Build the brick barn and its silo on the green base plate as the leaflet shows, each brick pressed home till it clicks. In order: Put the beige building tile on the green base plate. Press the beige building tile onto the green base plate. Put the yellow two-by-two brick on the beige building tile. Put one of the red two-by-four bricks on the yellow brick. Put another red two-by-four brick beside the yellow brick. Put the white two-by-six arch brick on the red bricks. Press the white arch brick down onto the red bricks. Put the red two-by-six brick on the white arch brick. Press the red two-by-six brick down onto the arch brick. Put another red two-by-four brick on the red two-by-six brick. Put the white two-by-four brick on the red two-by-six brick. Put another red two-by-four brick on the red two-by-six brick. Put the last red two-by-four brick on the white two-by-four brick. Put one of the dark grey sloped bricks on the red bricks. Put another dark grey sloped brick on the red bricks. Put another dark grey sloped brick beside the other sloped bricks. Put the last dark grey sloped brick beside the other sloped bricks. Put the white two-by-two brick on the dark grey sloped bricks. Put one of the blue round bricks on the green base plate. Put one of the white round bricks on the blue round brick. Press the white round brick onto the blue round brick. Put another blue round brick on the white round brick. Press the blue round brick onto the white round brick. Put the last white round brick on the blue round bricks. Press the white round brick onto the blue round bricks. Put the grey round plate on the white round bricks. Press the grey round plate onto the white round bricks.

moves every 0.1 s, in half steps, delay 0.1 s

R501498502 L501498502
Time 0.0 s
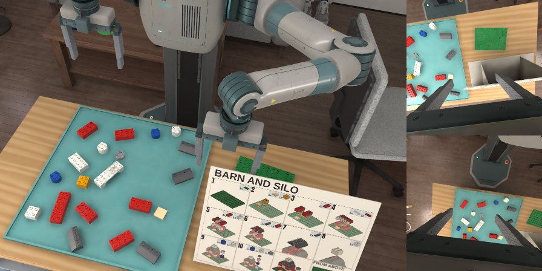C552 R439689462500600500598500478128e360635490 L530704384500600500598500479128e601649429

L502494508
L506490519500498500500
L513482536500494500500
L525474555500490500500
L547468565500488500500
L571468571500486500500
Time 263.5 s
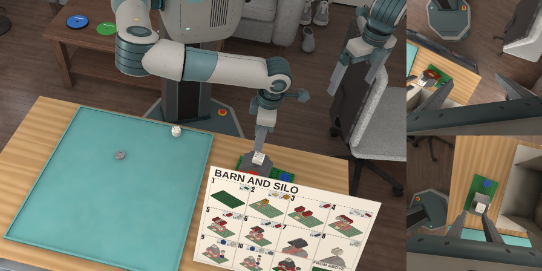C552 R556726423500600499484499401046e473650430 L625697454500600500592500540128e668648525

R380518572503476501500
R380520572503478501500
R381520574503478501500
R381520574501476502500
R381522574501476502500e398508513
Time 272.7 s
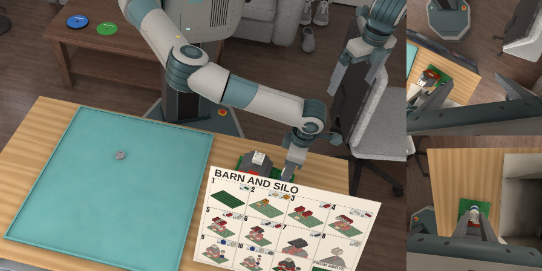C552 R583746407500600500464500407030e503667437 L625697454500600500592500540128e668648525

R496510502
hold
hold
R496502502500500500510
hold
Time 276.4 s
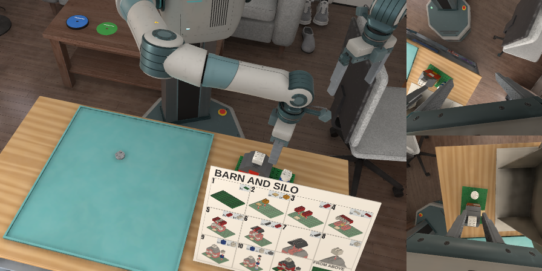C552 R567726412500600499459499409045e484652432 L625697454500600500592500540128e668648525

R361512542503514501500
R360520540503514501500
R361524537503512501500
R360524535503512501500
R362524535503512501500e370508512
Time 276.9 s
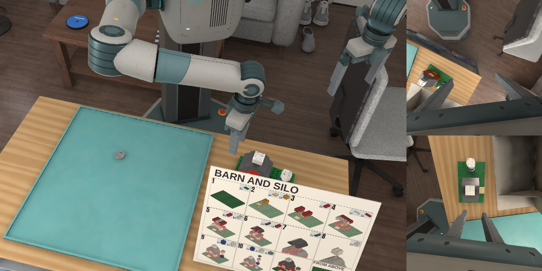C552 R539728420500600499451500413045e455649429 L625697454500600500592500540128e668648525

R361524533501514502500e369508519
R360524531501514502500e370512525
R361524528501514502500e371516532
R360522527503512501500e369518540
R359522525503512501500e373522547
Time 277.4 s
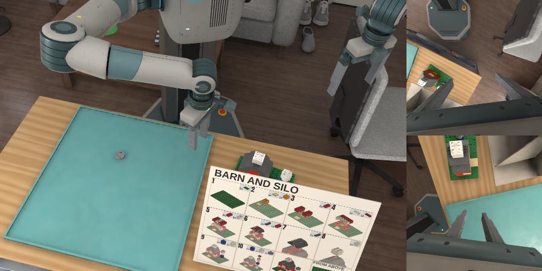C552 R511733426500600499443500418045e427651433 L625697454500600500592500540128e668648525

R359522522501512502500e370524555
R359524522501512502500e374528562
R360524519500512500500e379530571
R362528518501512502500
R364534515500512500500
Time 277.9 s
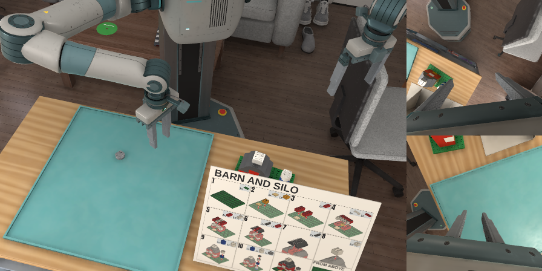C552 R481738430500600500436500423045e399656445 L625697454500600500592500540128e668648525

R369544515501510502500
R381556512501508502500
R398566510501506502500
R430568506e459534541
R459564504e481526519
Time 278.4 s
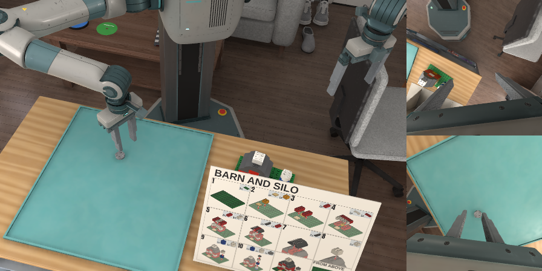C552 R455748432500600500431501428045e377666462 L625696454500600500592500540128e668648525

R483546502e496516502
R495532503e503512496
R498514501e503504496
hold
hold
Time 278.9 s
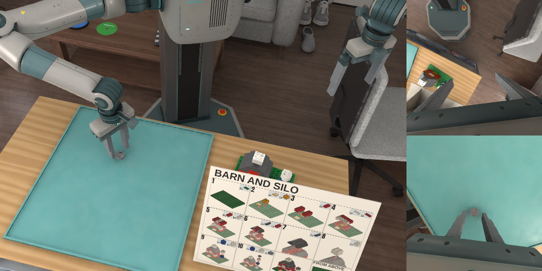C552 R450758432500600501430500428045e374669465 L625697454500600500592500540128e668649525

hold
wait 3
R503498501
hold
R503498501
hold
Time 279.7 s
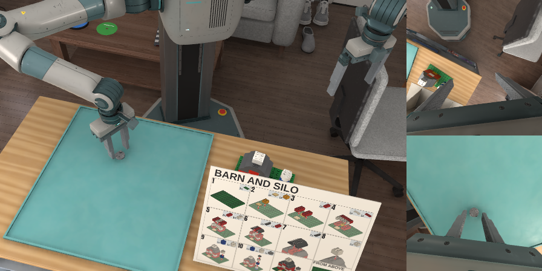C552 R450758432500600500430500428045e375669464 L625697454500600500592500540128e668649525

hold
hold
R501510502
R502520504
R499528503
R499526503
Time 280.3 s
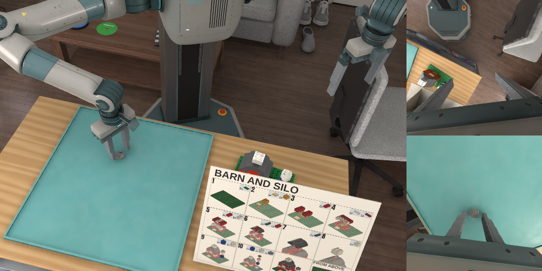C552 R451760432500600500430500428045e375670464 L625697454500600500592500540128e668649525

R499522503
R501514502
R501508502
hold
R499500503
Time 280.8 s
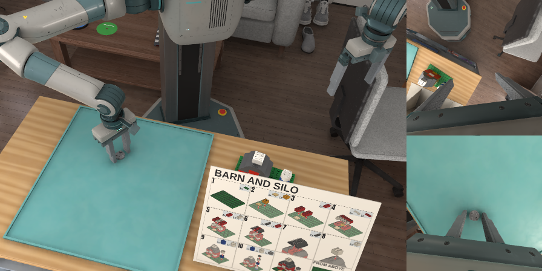C552 R451764432500600500430500428045e375672463 L625697454500600500592500540128e668649525

hold
R499498503499500498497
hold
R499498503500500500497
hold
R501498502498500501497
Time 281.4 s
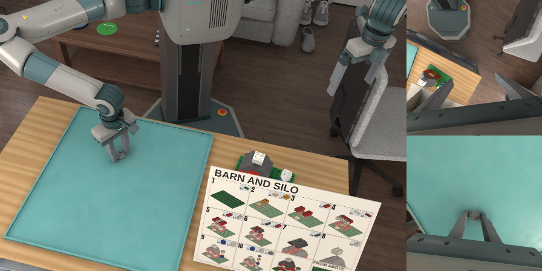C552 R451764432501600500430500428039e375672464 L625697454500600500592500540128e668649525

hold
R501498502500500500497
hold
R498498501500500500497
hold
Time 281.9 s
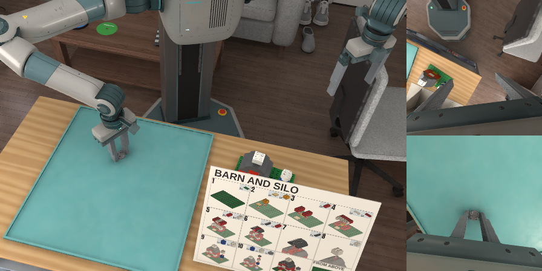C552 R451764432500600500430500428033e375672463 L625697454500600500592500540128e668649525

R499498503500500500497
hold
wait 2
R500486500
R503470501
R514442501
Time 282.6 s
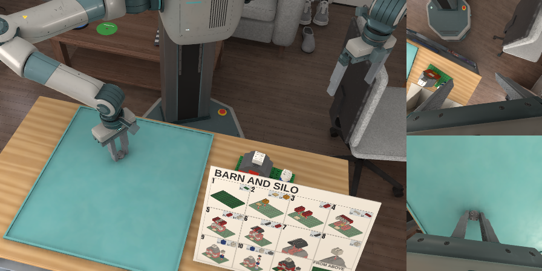C552 R451764432500600500430500428031e375672463 L625697454500600500592500540128e668649525

R532422501500498500500e518462483
R564412497500496500500
R593418495500494500500
R615432494500490500500
R628444492500488500500
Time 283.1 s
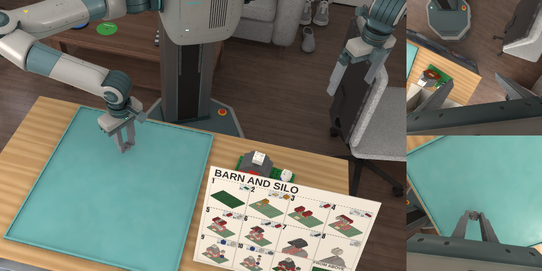C552 R459749431500600500432500427031e380665459 L625697454500600500592500540128e668649525

R633454489500488500500e620456414
R635462488500488500500
R636466487500488500500
R636470487500488500500
R636470483499488498500
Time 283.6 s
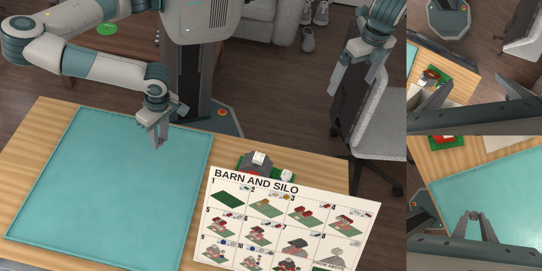C552 R487740429499600500438500421031e404656442 L625697454500600500592500540128e668649525

R637470480499486498500e631478451
R636468478499486498500e633478459
R636468478499486498500e630480468
R635470476499488498500e632488474
R634470475499488498500e633492480
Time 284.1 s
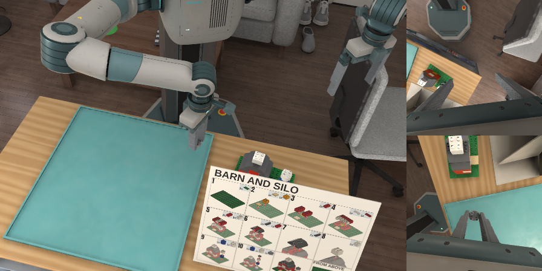C552 R515734425499600500446500416031e432651432 L625697454500600500592500540128e668649525

R632470471499488498500
R632470471499488498500
R633470468499486498500
R632470467499486498500
R633476464499488498500
